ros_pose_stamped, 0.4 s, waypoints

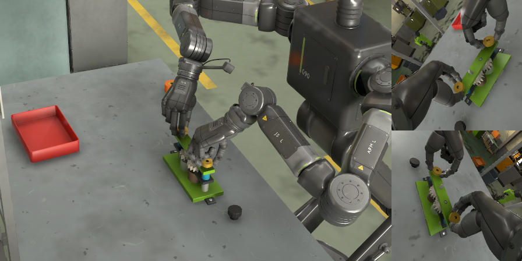R 432 -82 109, 0 0 -100, 74 67 0, 23, tips 15 28 124, 24 66 125, 7 65 125, -10 40 65, -21 39 59. L 432 70 110, 0 0 -100, -88 47 0, 23, tips 15 -28 124, 24 -65 125, 6 -66 126, -10 -40 66, -22 -39 59. Base. Camera 1080 1219 1106, -39 -73 -57, -90 43 6
right_pose: {position: {x: 0.4315, y: -0.0815, z: 0.1090}, orientation: {x: 0.406, y: 0.914, z: 0.000, w: 0.000}}
right_gripper: {position: 0.0228}
right_thumb: {thumb_x: 0.0151, thumb_y: 0.0277, thumb_z: 0.1239}
right_index: {index_x: 0.0239, index_y: 0.0657, index_z: 0.1250}
right_middle: {middle_x: 0.0065, middle_y: 0.0653, middle_z: 0.1248}
right_ring: {ring_x: -0.0096, ring_y: 0.0400, ring_z: 0.0651}
right_little: {little_x: -0.0211, little_y: 0.0391, little_z: 0.0586}
left_pose: {position: {x: 0.4320, y: 0.0704, z: 0.1104}, orientation: {x: -0.515, y: 0.857, z: 0.000, w: 0.002}}
left_gripper: {position: 0.0227}
left_thumb: {thumb_x: 0.0150, thumb_y: -0.0282, thumb_z: 0.1242}
left_index: {index_x: 0.0241, index_y: -0.0653, index_z: 0.1252}
left_middle: {middle_x: 0.0064, middle_y: -0.0665, middle_z: 0.1255}
left_ring: {ring_x: -0.0103, ring_y: -0.0404, ring_z: 0.0659}
left_little: {little_x: -0.0216, little_y: -0.0387, little_z: 0.0590}
base: {forward: 0.0000, left: 0.0000, turn_left: 0.000}

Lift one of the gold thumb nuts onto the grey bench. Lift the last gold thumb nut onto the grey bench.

right_pose: {position: {x: 0.4313, y: -0.0816, z: 0.1086}, orientation: {x: 0.135, y: 0.991, z: -0.002, w: -0.001}}
right_gripper: {position: 0.0060}
right_thumb: {thumb_x: 0.0171, thumb_y: 0.0480, thumb_z: 0.1172}
right_index: {index_x: 0.0224, index_y: 0.0550, index_z: 0.1219}
right_middle: {middle_x: 0.0058, middle_y: 0.0542, middle_z: 0.1206}
right_ring: {ring_x: -0.0096, ring_y: 0.0399, ring_z: 0.0610}
right_little: {little_x: -0.0202, little_y: 0.0392, little_z: 0.0549}
left_pose: {position: {x: 0.4318, y: 0.0698, z: 0.1100}, orientation: {x: -0.734, y: 0.679, z: 0.001, w: 0.000}}
left_gripper: {position: 0.0059}
left_thumb: {thumb_x: 0.0178, thumb_y: -0.0478, thumb_z: 0.1176}
left_index: {index_x: 0.0219, index_y: -0.0529, index_z: 0.1221}
left_middle: {middle_x: 0.0056, middle_y: -0.0526, middle_z: 0.1210}
left_ring: {ring_x: -0.0102, ring_y: -0.0404, ring_z: 0.0608}
left_little: {little_x: -0.0204, little_y: -0.0399, little_z: 0.0556}
base: {forward: -0.0001, left: -0.0001, turn_left: 0.000}
